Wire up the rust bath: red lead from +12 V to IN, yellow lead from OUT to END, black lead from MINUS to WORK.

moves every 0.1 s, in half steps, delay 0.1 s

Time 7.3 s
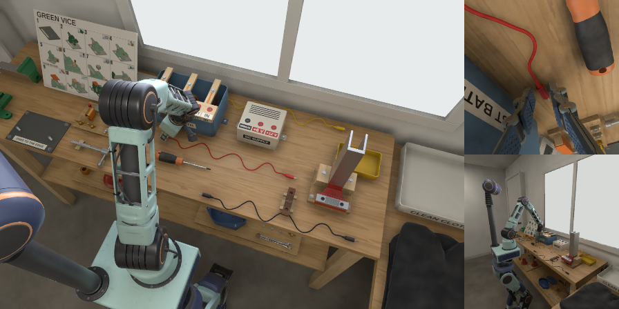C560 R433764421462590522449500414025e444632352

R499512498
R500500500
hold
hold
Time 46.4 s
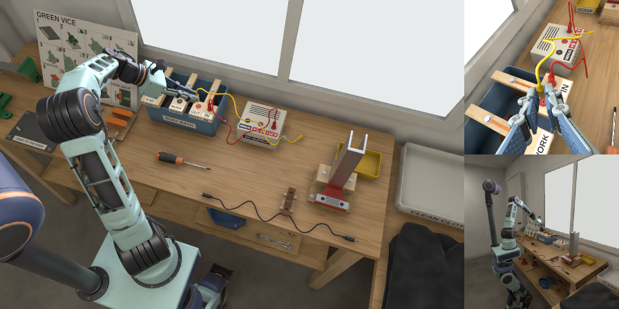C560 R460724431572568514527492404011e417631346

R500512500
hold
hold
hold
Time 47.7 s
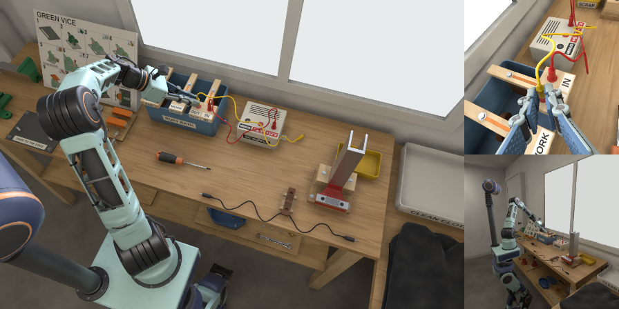C560 R460728432572568515527492404011e416633348

R500514500
R500516500
R500520500
R500522500
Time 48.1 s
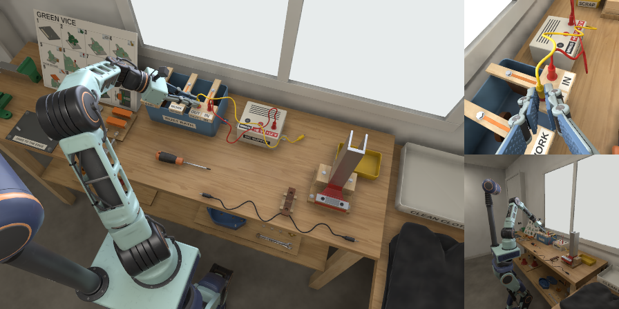C560 R460730431572568515527492404011e416633349

R500522500
R500524500
R501530502
R501502504500500500500
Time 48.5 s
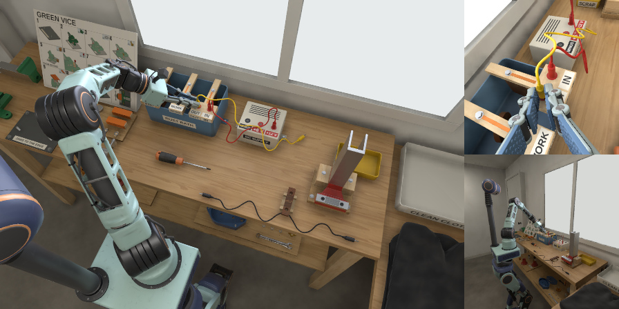C560 R460730431573567515527493404011e415634349

R501502502498500504500
hold
hold
hold
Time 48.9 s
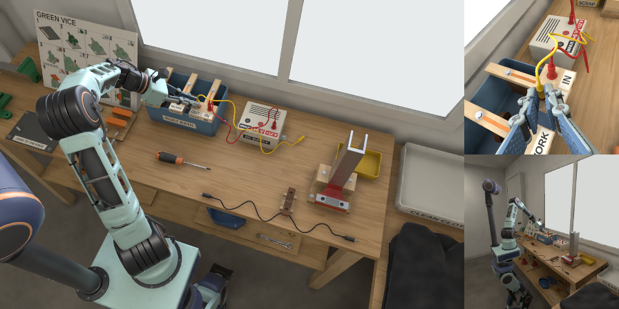C560 R460730431572568515527493404011e415633349

hold
R501502502498500501500
hold
R500500500498500501500
hold
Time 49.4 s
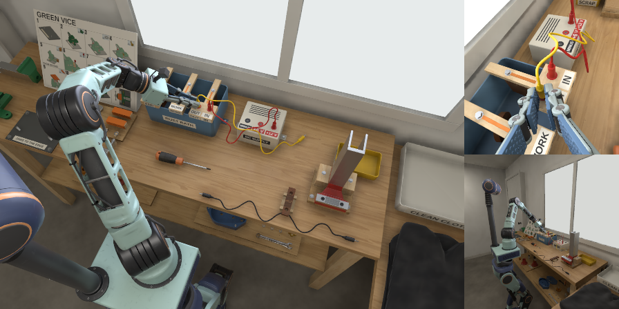C560 R460730432572568515527492404011e416633349

hold
R500500500498500501519
hold
hold
hold
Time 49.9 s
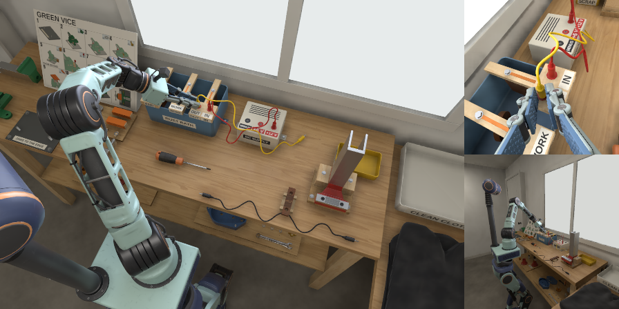C560 R460730432571568514527492404019e416633349

hold
hold
R497498500
R489492499
R476480496502500499500
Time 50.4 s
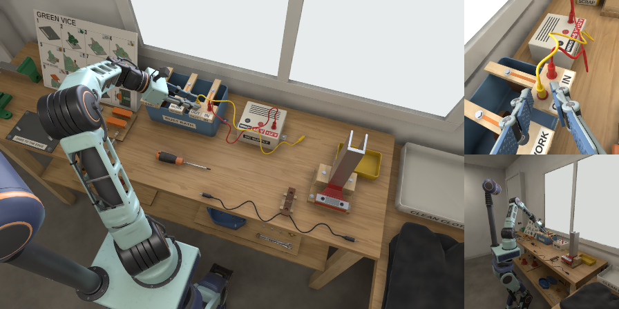C560 R459730431571569514527492404031e416633349

R465466492503502500500
R460448489509508505500
R464428488516516510500
R483418488521524516500
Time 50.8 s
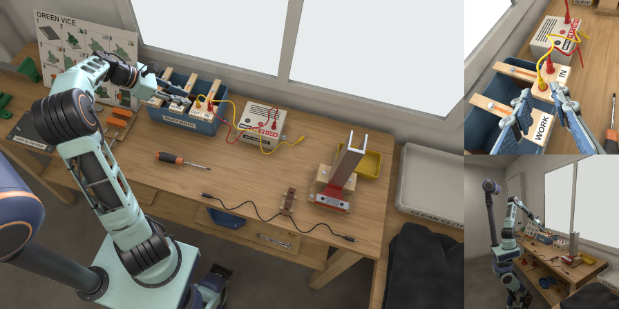C560 R451719429570570515522499402031e416629342

R508414488528532521500
R544428487529540523500
R575444488530544524500
R598466490529546523500
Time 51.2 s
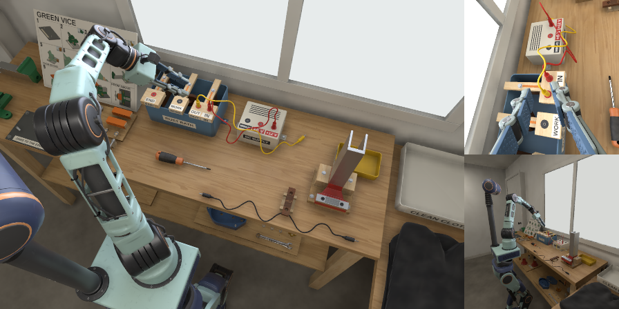C560 R456704427562577513497519402031e422625335

R610482490528544521500
R620494489525544518503
R624502487524542517500
R624508487525542515500
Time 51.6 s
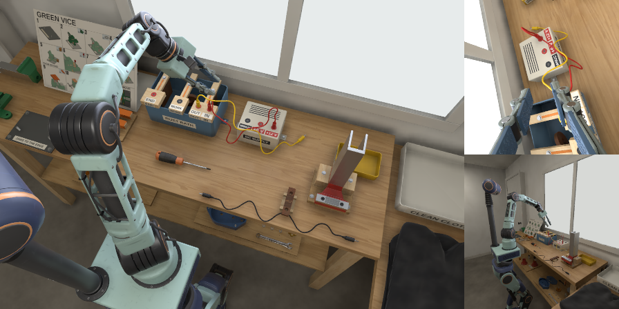C560 R484701424553585510457536417034e432622333

R622510485525540515500
R622514485524540514500
R622516485527540514500
R620520482530542514500
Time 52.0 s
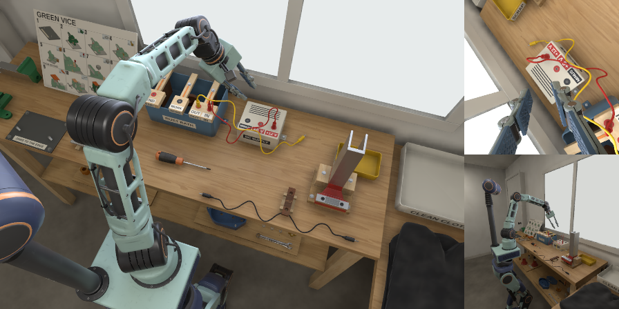C560 R507703421546588510433542439034e437623335

R616522480530542514500
R613526480531542516500
R607532480535544518500
R593540481535544518500
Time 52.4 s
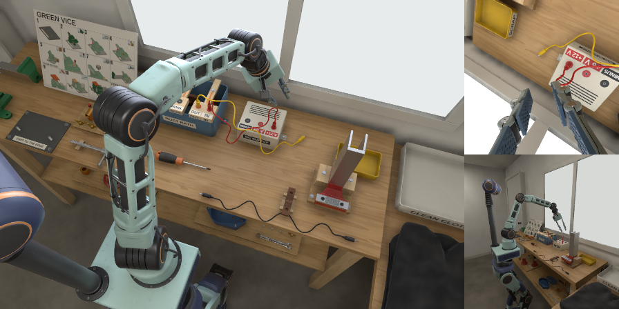C560 R533709417539590517413543474034e446626341

R580550481535544521500
R564566487533544522500
R551580490533544522500
R539596497530542524500
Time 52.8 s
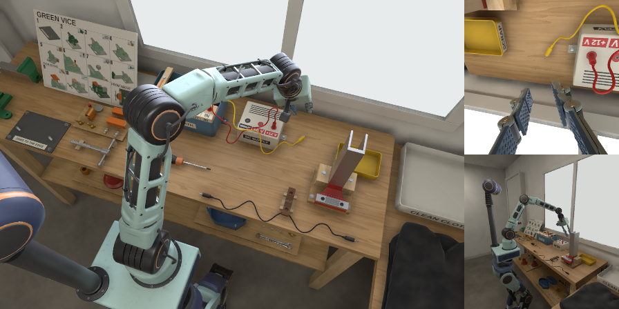C560 R549721413533590528406530515034e457629344

R527608501526538525500
R518612506521534522500
R508602509515526519500
R500580510510520515500
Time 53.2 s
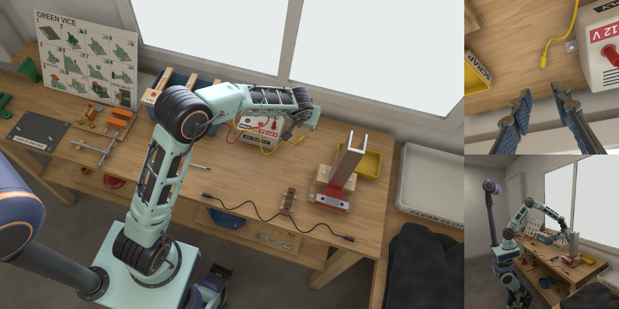C560 R556744414526590536411508544034e470637349

R499556506506512511500
R498530504502506506500
R498512501501502502500
R498502501
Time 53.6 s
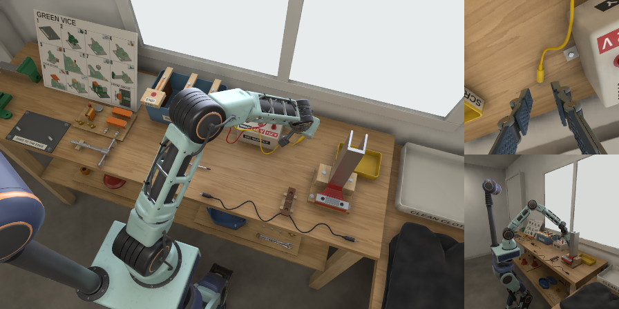C560 R556754415523590537414500552034e476642352

hold
hold
R500508500
R499516498
